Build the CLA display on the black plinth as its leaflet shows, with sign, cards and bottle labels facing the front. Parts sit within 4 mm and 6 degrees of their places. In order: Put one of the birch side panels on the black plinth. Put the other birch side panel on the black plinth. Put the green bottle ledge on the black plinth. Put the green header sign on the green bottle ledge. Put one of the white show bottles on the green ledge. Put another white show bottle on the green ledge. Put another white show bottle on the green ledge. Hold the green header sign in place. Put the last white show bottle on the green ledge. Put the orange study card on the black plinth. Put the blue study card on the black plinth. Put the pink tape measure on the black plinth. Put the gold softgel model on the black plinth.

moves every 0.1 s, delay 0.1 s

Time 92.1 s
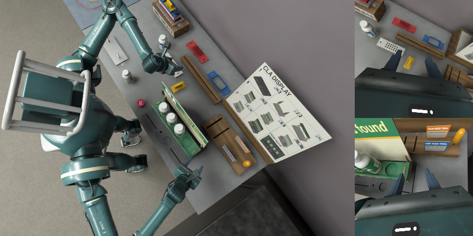C573 R518751268544568559580500440052e444703182 L496729391545576547573499432062e430675426

L518526547500486500500e499514505
L518525545499486500500e502512502
L516523542499487500500e503511501
L513518533500490500500e504510500
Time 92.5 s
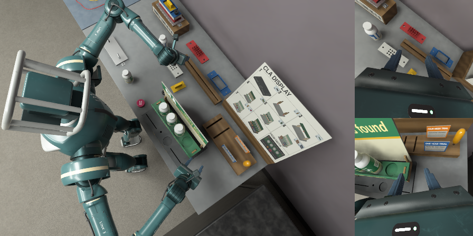C573 R518751268544568558580500440052e444703182 L504739410534577555586499449062e430682428

L509512522500493500500e504506499
L505506510
L502502503
hold
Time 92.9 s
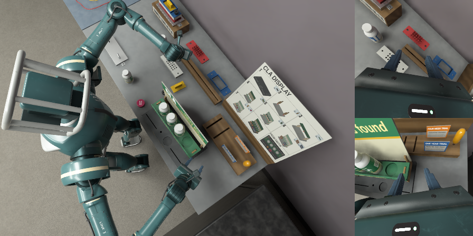C573 R518751268544568558580500440052e444703182 L507744418528577557590499456062e431685428

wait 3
B499497504
B498492510
B497486518
B496481525
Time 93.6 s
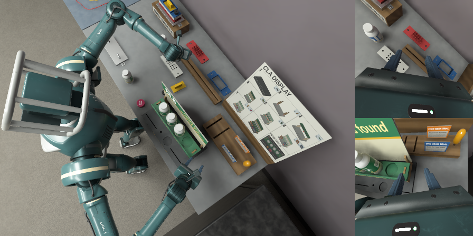C573 R519751269543568559580500441052e445703181 L506744419528577558590499457062e429685428

B495476531
B495471536
B494467541
B494465545
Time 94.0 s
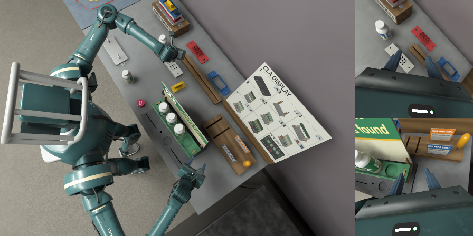C573 R522751270538568562585500448052e456703177 L496744419523577560594499465062e419685421

B493463548
B494462549
B493462549
B494463547
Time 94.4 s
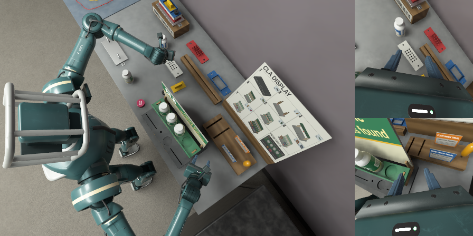C573 R526751273529568567591500460052e474703172 L481744417515577562597499478062e404685409

B494464545
B494467542
B495471537
B495476532
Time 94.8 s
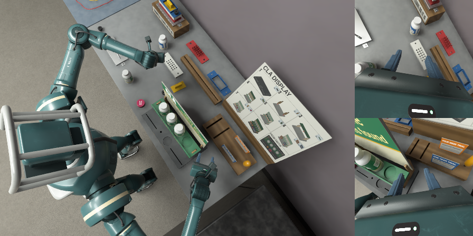C573 R531751276520568570596501472052e492703169 L467744413507577564600499491062e392685395

B496481525
B497486519
B499491511
hold
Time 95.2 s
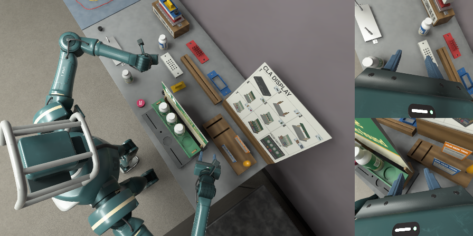C573 R533751279515568572598500480052e502703169 L459744410502577564600499498062e385685386

B500499501
B499499502
B499497504
B499496505
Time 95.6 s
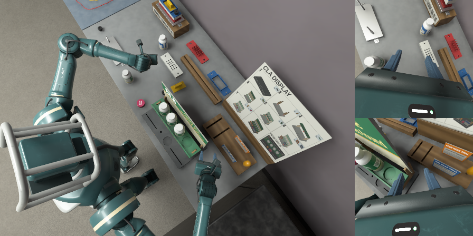C573 R533751279514568572598500481052e504703169 L457744410501577564600499500062e384685385

B499495506
B499494507
B499493508
B498493510
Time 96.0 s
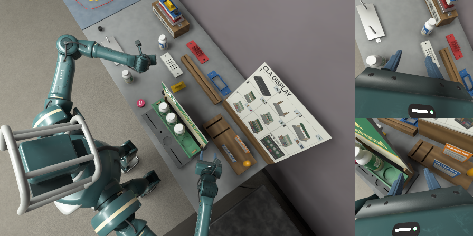C573 R533751280513568572598500482052e506703169 L456744409500577564600499501062e383685383

B498492511
B498491512
B498490512
B498490513
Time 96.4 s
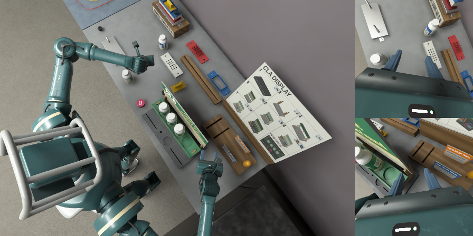C573 R534751281511568572599500485052e510703169 L453744407498577564600499504062e381685379

B498490513
B498489514
B498489514
B498489514
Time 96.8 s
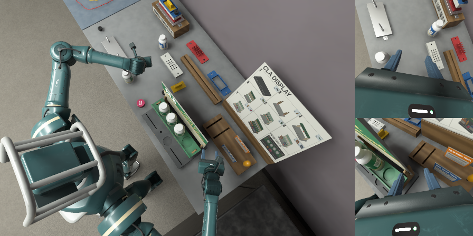C573 R535751282508568573599500489052e516703169 L449744405495577564600499508062e378685375

B498489514
B497489514
B497489514
B498490513
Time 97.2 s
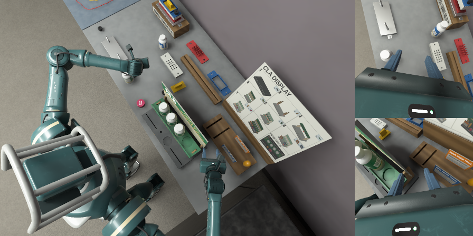C573 R536751283505568573600500493052e521703170 L445744403493577564599499512062e375685369

B498490513
B498491512
B498491511
B499492510
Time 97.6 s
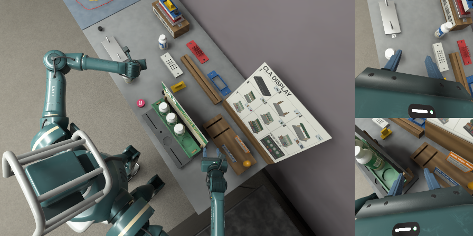C573 R537751285502568573600500497052e526703171 L441744401490577563599499516062e373685365

B499493509
B499494508
B499495507
B499495506
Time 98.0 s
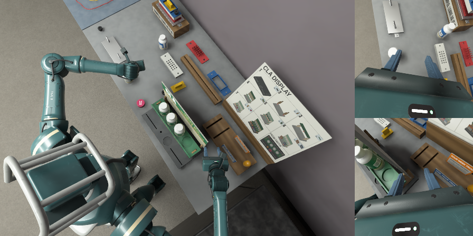C573 R538751286500568573600500499052e530703172 L439744399489577563598499518062e372685361

B499496505
hold
B499499502
hold
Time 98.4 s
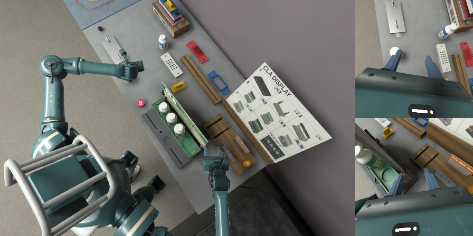C573 R538751286499568573600500501052e532703172 L438744398488577563598499520062e371685359

hold
B500499501
B500498503
B500497504
